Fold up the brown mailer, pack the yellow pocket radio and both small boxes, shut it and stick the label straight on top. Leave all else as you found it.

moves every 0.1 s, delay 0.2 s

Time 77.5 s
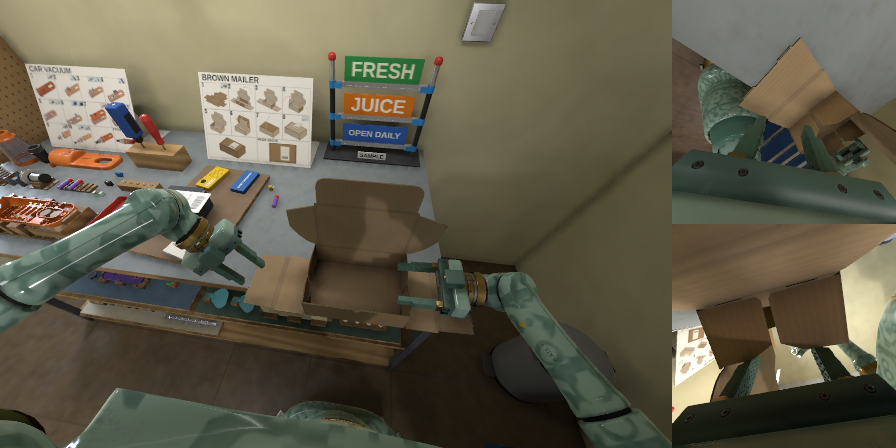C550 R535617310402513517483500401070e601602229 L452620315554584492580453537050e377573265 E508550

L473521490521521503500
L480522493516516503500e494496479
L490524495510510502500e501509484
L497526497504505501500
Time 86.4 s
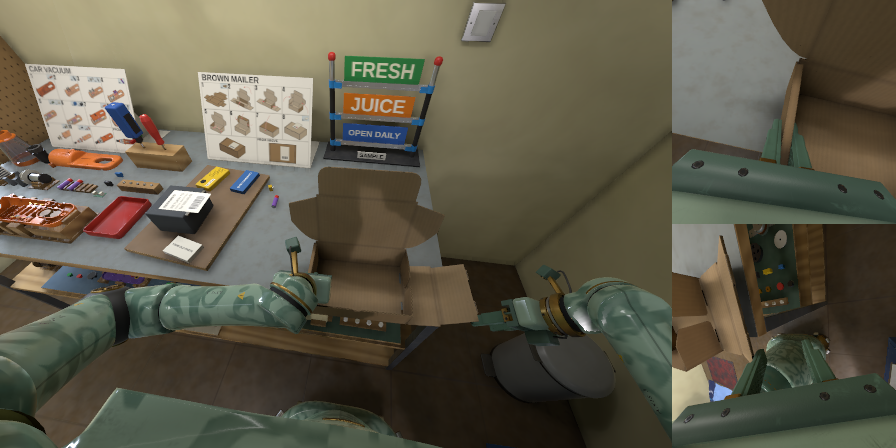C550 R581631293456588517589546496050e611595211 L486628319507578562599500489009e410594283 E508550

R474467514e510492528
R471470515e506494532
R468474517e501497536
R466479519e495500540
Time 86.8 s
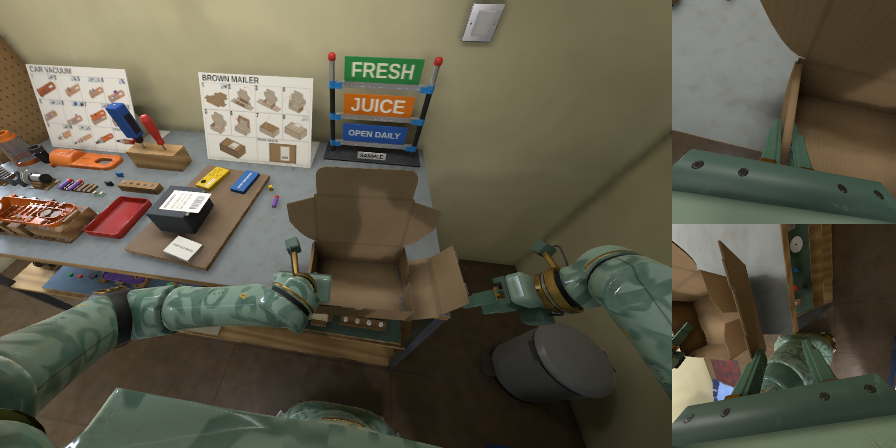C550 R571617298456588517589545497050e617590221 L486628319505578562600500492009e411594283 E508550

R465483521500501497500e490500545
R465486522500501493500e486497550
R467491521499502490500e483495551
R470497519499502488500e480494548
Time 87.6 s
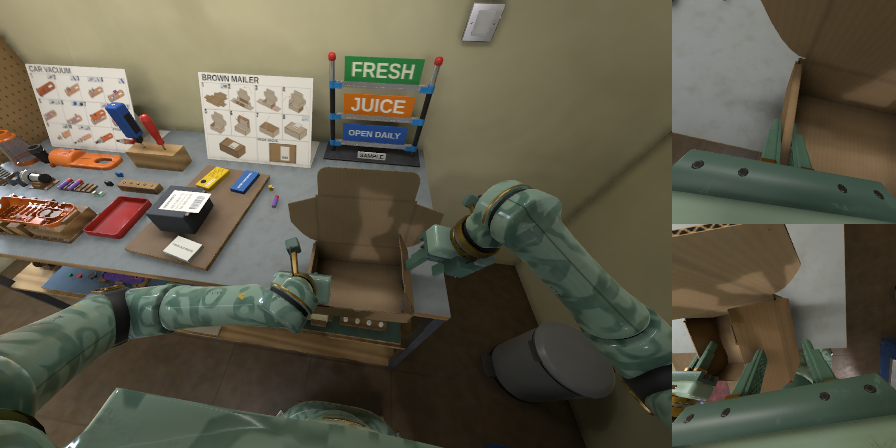C550 R545607312474595517596527493050e608587259 L486629319507578562599500489009e410594283 E508550

R491524510512503484500
R494528510516501489500
R499530509519501493500
R504530508521501496500
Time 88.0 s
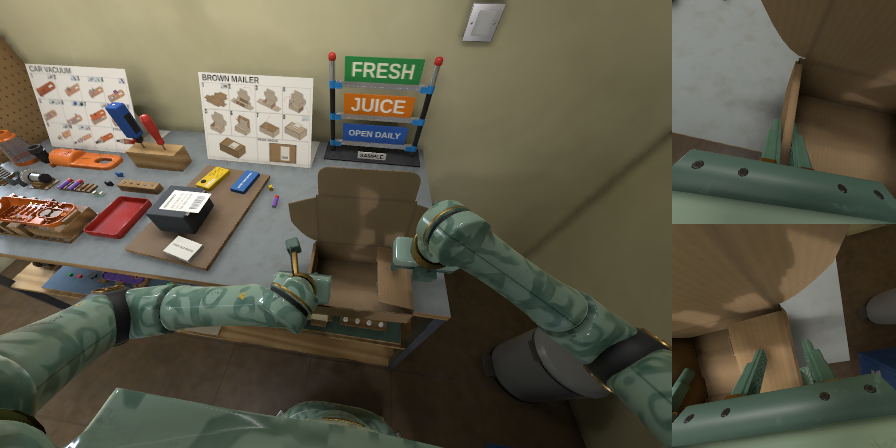C550 R540616317501595532599503489050e599588266 L487629319507578562599500489009e411594283 E508550

R507527506519499498500
R508521504515499498500
R506511501509499499500
hold
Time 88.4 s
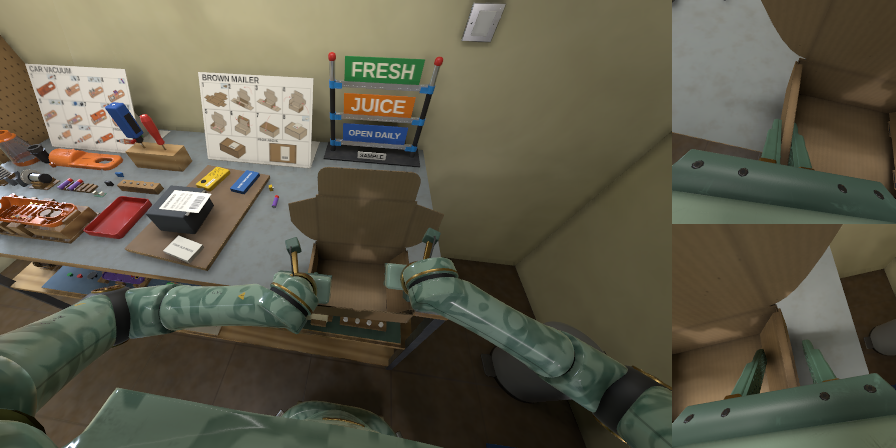C550 R542628321507582557599500488050e599596255 L486629319507578562599500489009e410594283 E508550

hold
hold
R501501500500500500460
R501500500500500500460
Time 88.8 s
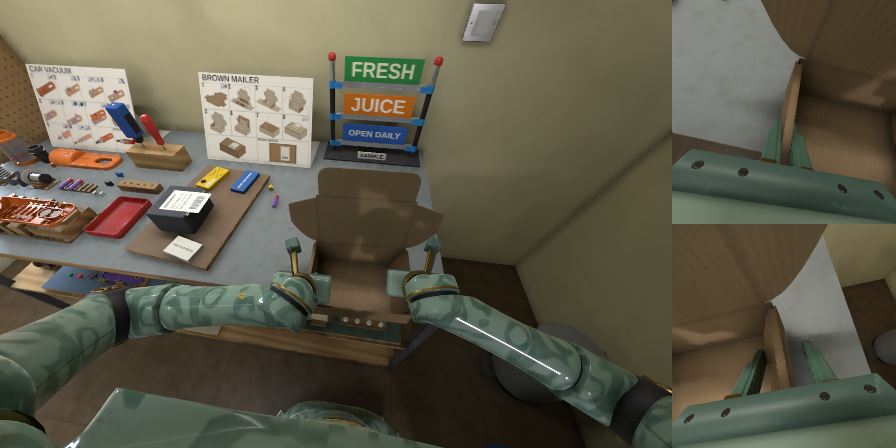C550 R543629321507579561599500489050e601596252 L487629319507578562599500489009e410594283 E508550

R501500500500500500471
hold
hold
hold
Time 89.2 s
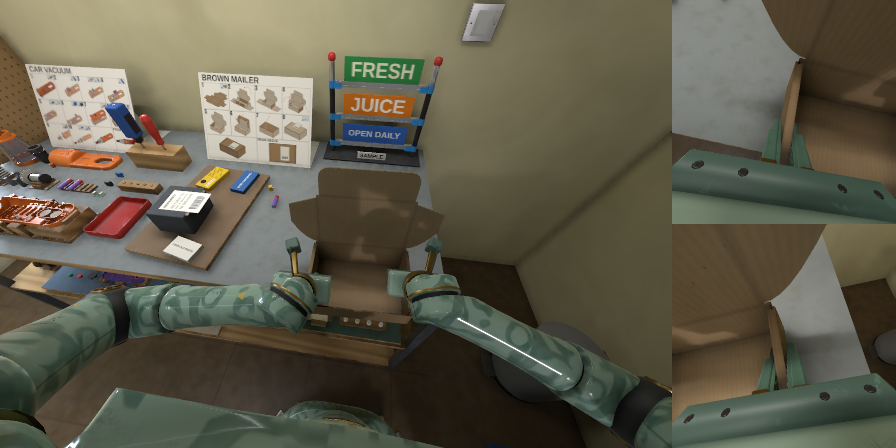C550 R543629321507579561599500489009e602596251 L487629319507578562599499489009e410593283 E508550

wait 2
L500500503499501501510
L502497507499500501500
L503497513499499500500
L502499515
L501503514e501494508
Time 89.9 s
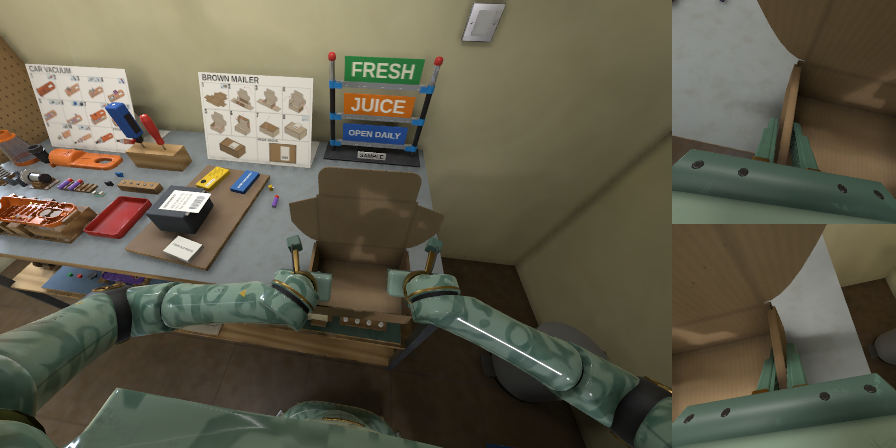C550 R543629321507579561599500489008e602596251 L487628321507578562599500489019e411593283 E508550

L501505511e501495507
L500504506
hold
hold
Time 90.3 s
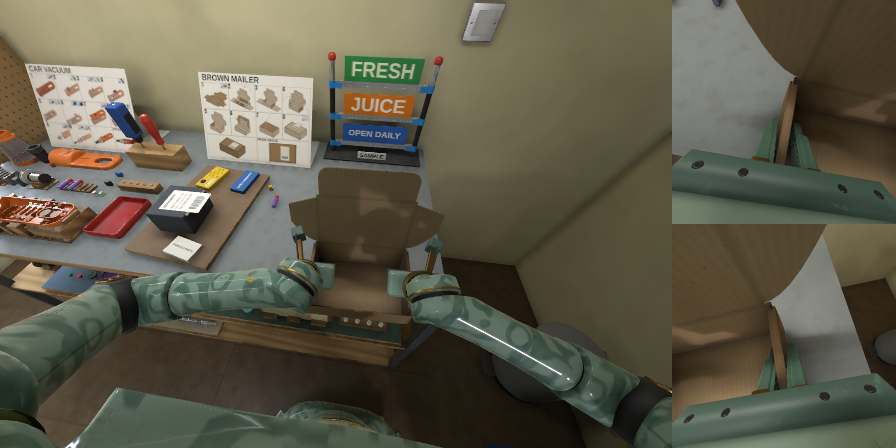C550 R543629320507579561599500489008e602596251 L488629326506579561599500490019e412591286 E508550

hold
hold
L500500500500499500500
L500500499
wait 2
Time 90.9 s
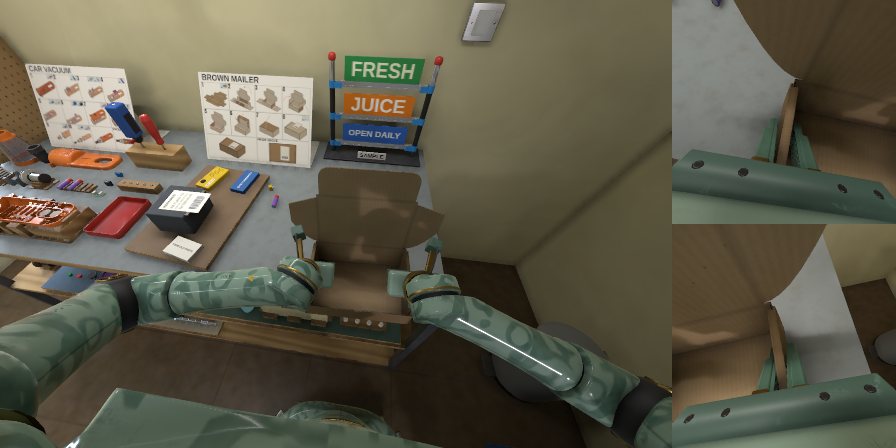C550 R543629321507579561599500489008e602596251 L488629327506579561599500490019e412591286 E508550

hold
R498500506500500500507 L497500506500501500497
R495500513500501499500 L495500513
R493500518 L493500519500501500497
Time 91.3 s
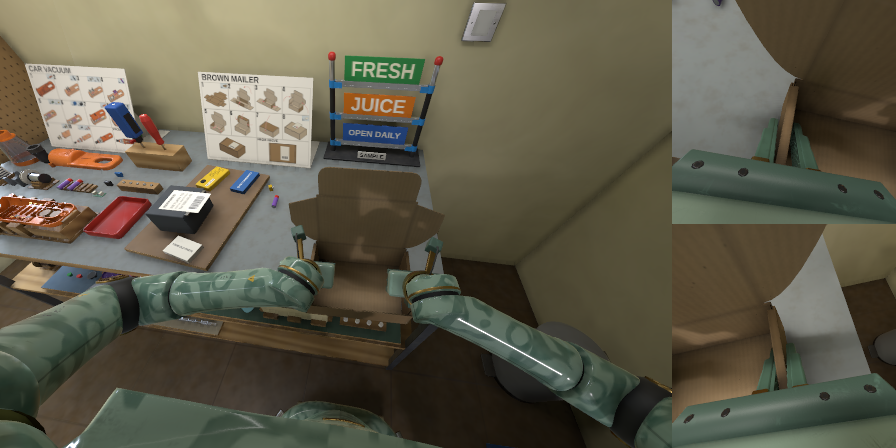C550 R543629321506579561599500489008e602596251 L488629327506579561600500490018e412592286 E508550

R492500520500501500500 L492499522
R491500521500501500500 L492499523500501500497
R491500521500501500500 L492499523e493488508
R491500521500501500500 L493499522500501500497e494488508
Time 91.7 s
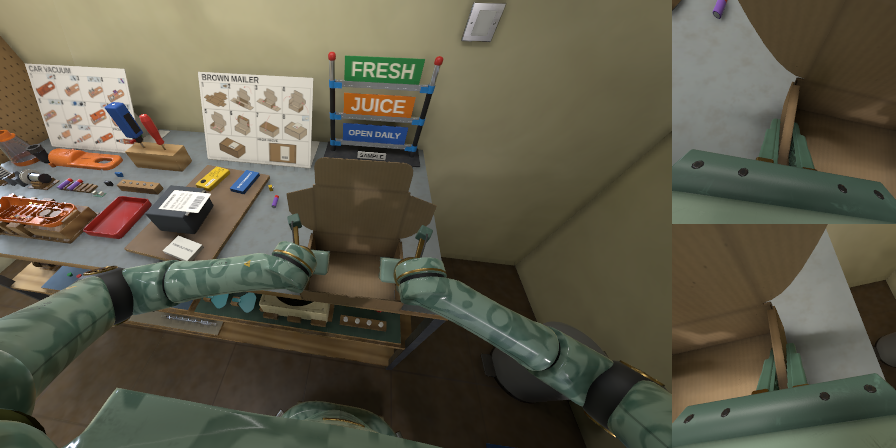C550 R540629328508579561599500487009e597596256 L485629334507579561599500489013e410588288 E508550

R492500519500501500500 L493500521500501500500
R493502514500501500500 L495501516
R495504510 L496503511
R497507505 L498506506500500500500
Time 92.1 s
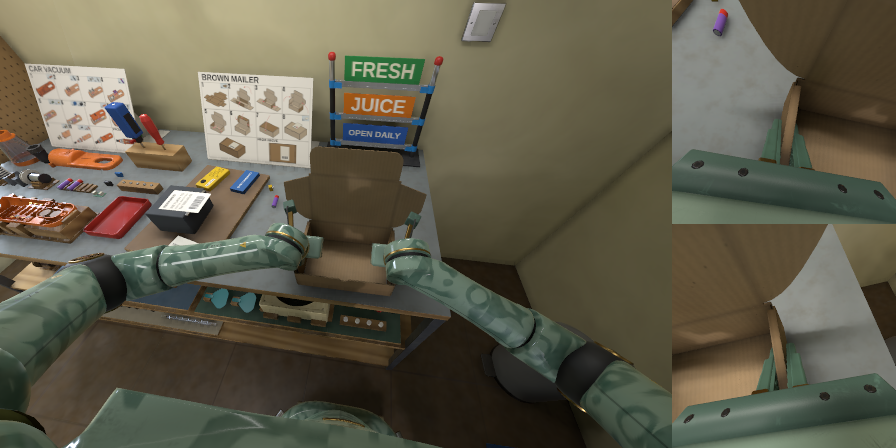C550 R536629338509579561599500486009e591596262 L481629345508579561599500487009e407583291 E508550

R499511502 L499510503
R499514500500500500507e500500500 L499514502
R499516500 L499517501
hold
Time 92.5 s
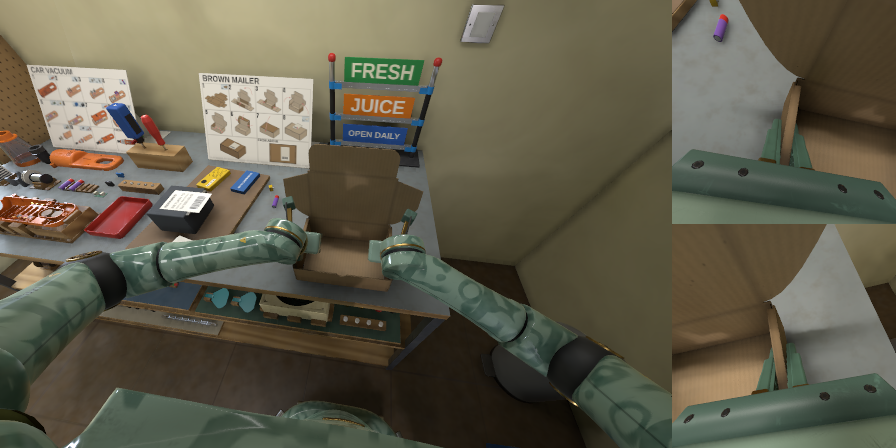C550 R536630341509578562599500486009e589596265 L481630348509579561599500486009e407583293 E508550

L499514501
hold
hold
hold
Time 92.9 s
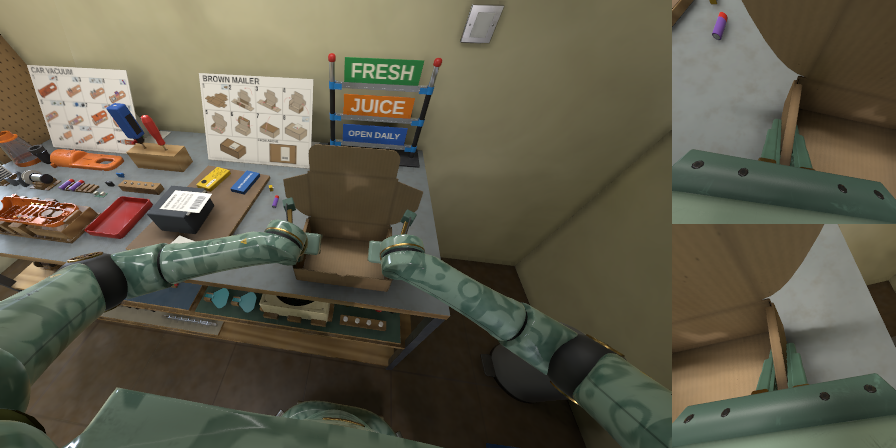C550 R536631340509579560599500485009e589595266 L481631348509579561599500486009e407583293 E508550

hold
R499512501501500500521 L499513501500500501521
R500512501501500498500 L498513501500500502500
R501512501500500496500 L497511502501500504500
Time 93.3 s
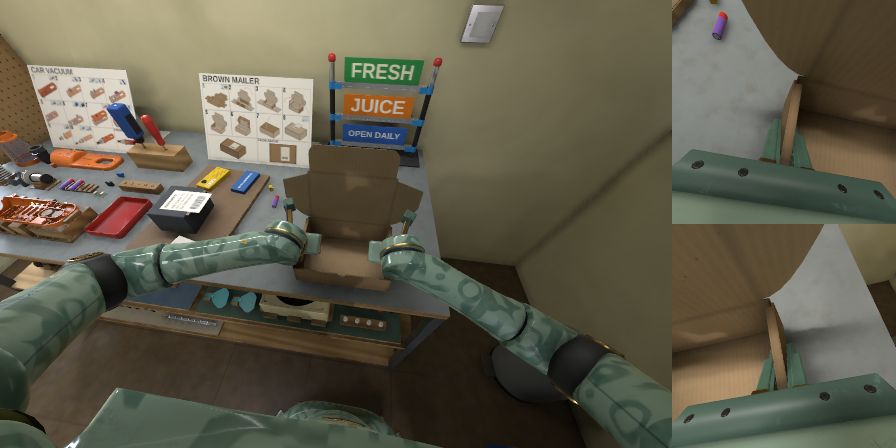C550 R536631340509579560599500485009e589595266 L481631348509579561599500486009e407583293 E508550

R502511501501500494500 L497510502502500505500
R503510502502501494500 L496510503503500505500
hold
hold
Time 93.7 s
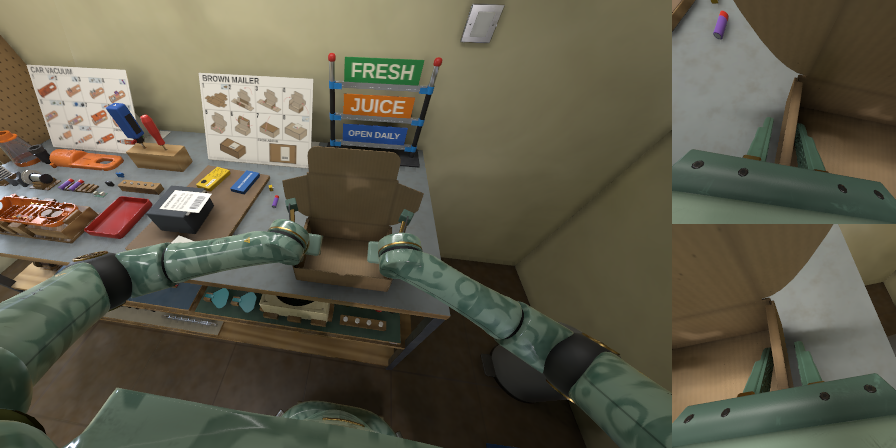C550 R536632340511580558599496486030e588595266 L480632348505580560599504486030e408583293 E508550

hold
hold
hold
L498511502
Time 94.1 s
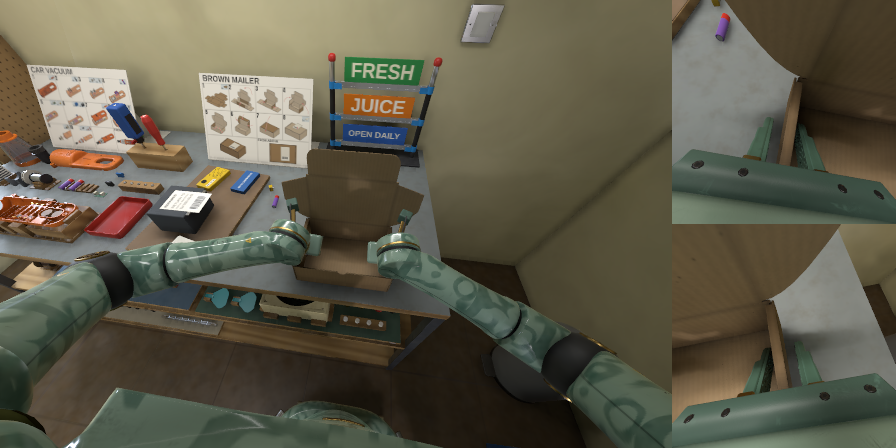C550 R536632340513580558599494486030e587596266 L480632348504580560599506486030e408583293 E508550

L498513502
hold
hold
hold
R500498498500501500500 L498505500501499500500
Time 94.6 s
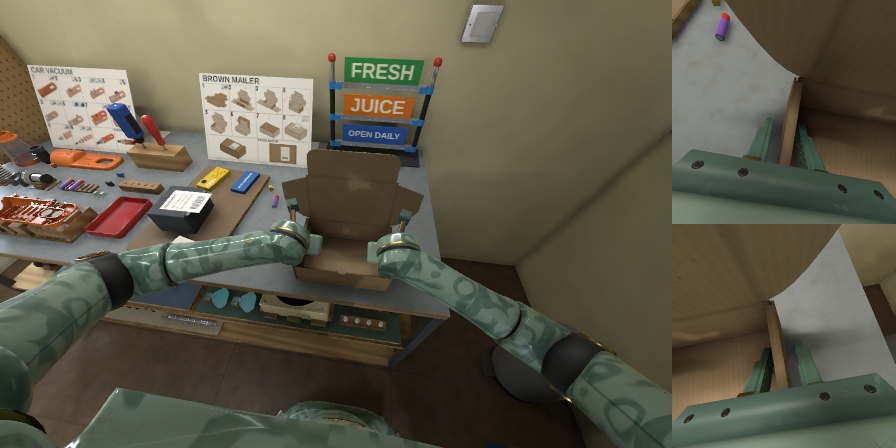C550 R536632340513580558599494486030e587596266 L480632348504580560599506486030e408584293 E508550

R500485493496501501500 L498496496499499500500
R499468488494501502500e498498504 L498483493497500500500
R498458484492501503500e495496508 L498473490496500499500e495488506
R498458485491500504500e491496509 L499472489495499499500
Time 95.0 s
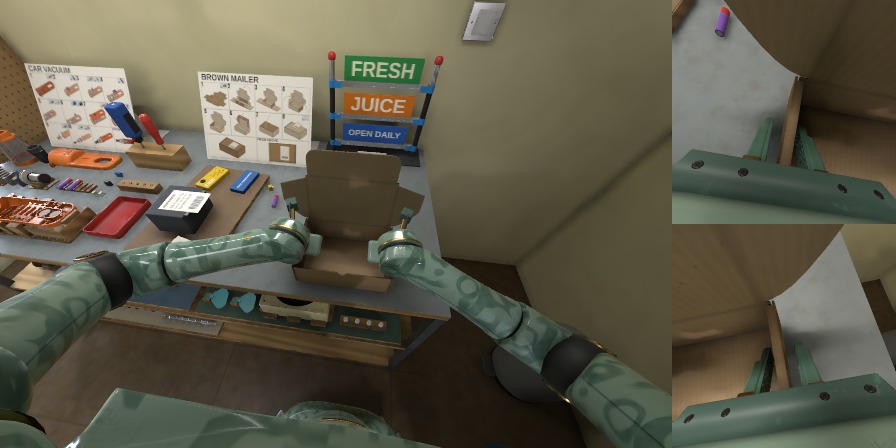C550 R536629337512583554599495486030e587596264 L479631346503582557599506486030e408583292 E508550

R499464487490500504500e491494511 L499476490494499499500
R502471488491501503500e501487514 L499481493494500500500
R506477490493501502500e513479516 L499486494496500500500
R513484490493500501500e524474514 L500488495497500500500
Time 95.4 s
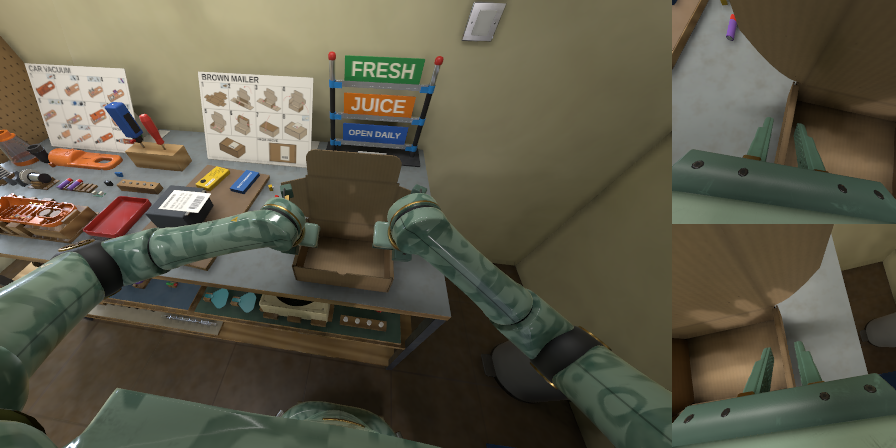C550 R535612331507590543599499486030e584594269 L479620342504586550599503486030e406578295 E508550

R520489489492500501500e532470509 L500487495496500500500
R531492487489501501500e540467502 L499484494495500500500
R540492485487501502500e542470494 L499481492495500499500
R543493485487500502500e537477488 L500481492495499499500
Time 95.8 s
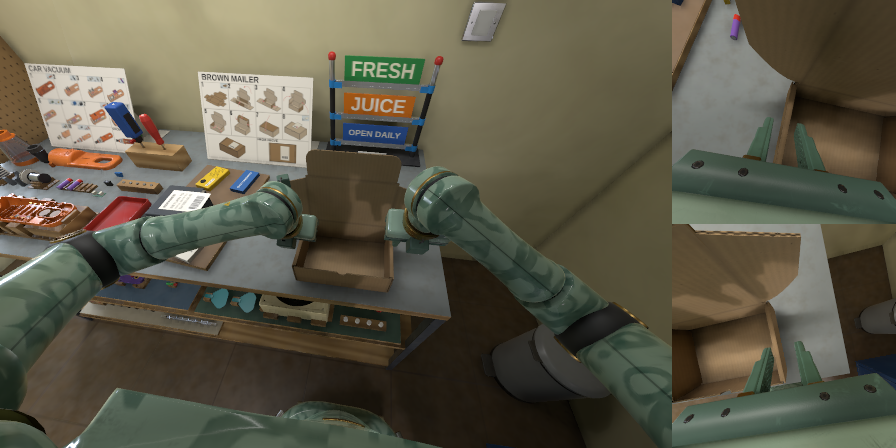C550 R540605326505594533599500486030e594584274 L478614340504589545599502486030e406575297 E508550

R539494486489500502500e530483486 L499483493495499500500
R524496491493500501500 L499489495496500500500
R508498496
hold
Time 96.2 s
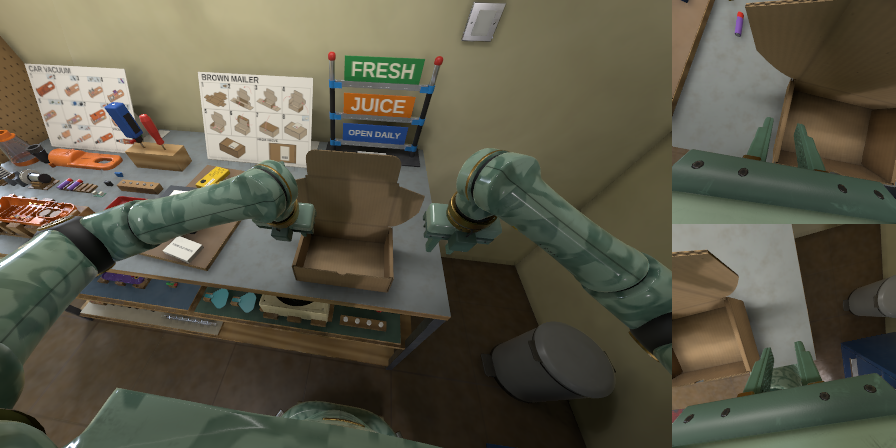C550 R557602321502599516599500486030e609573270 L478606337505592539599500487030e405570300 E508550

hold
hold
hold
R501500499 L500500500
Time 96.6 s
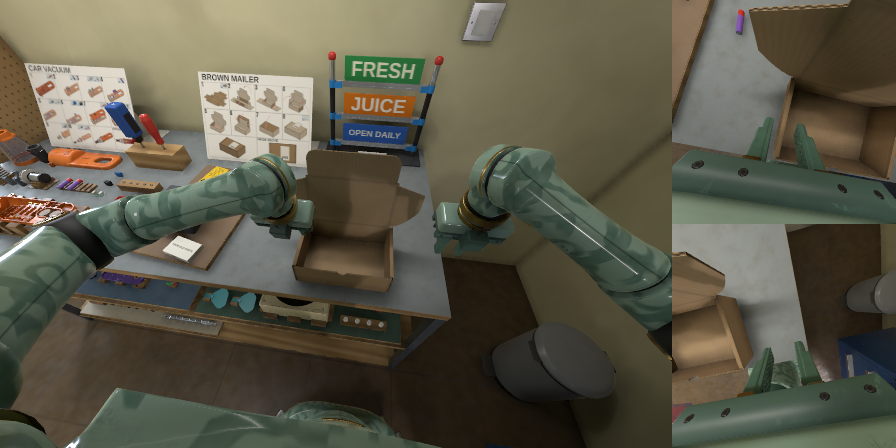C550 R559601320502599514599500486030e611572269 L478605336505593537599500487030e405569300 E508550

hold
hold
hold
L482500501499500500500
L463499503498499500500
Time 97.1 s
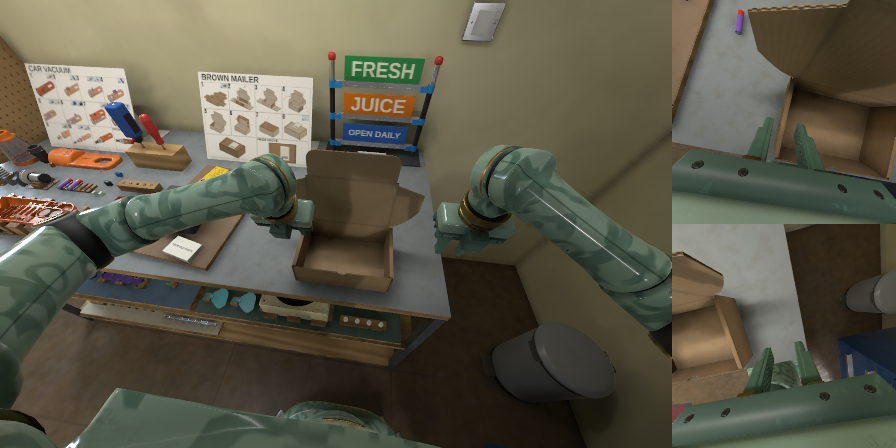C550 R559601319502599514599500486030e611572269 L478605336505593537599500487030e405569300 E508550

L448499505498498500500
L440499505497499501500
L436499506496499501500
L436498506497498500500
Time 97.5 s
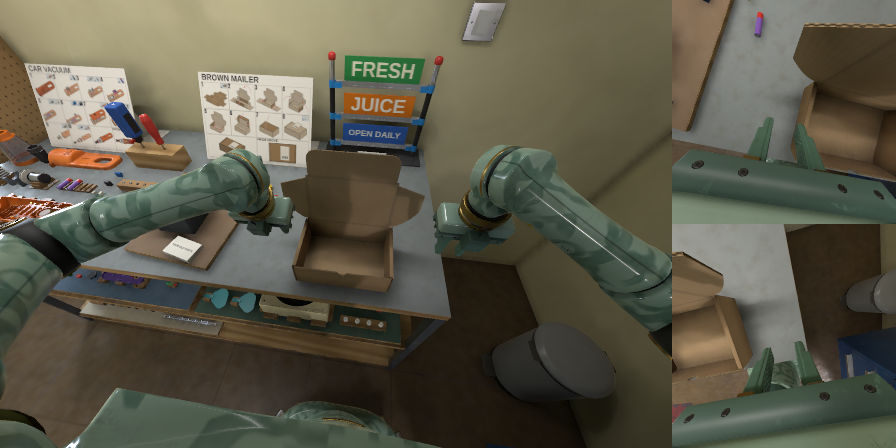C550 R559601319502599514599500486030e611572269 L464605338505594535599500488030e394566294 E508550

L436498506497498500500
L436499506497498501500
L437499506496498501500
L437498506
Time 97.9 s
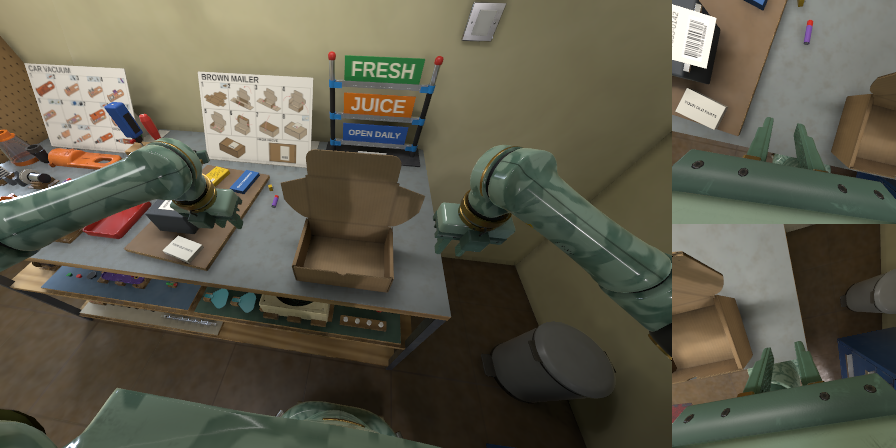C550 R559601319502599514599500486030e611572269 L436604341504595530599500490030e377557279 E508550

L437498506497499500500
L438498506497498500500
L440498506497498501500
L440498506497499501500
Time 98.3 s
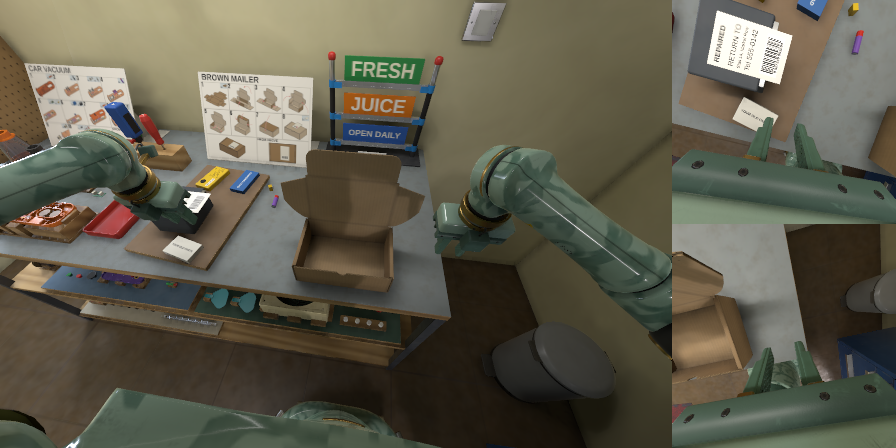C550 R559601319502599514599500486030e611572269 L408604343503597525600499492030e369548267 E508550

L440499505497499501500
L442499505497498501500
L450498504
L461499504498499501500
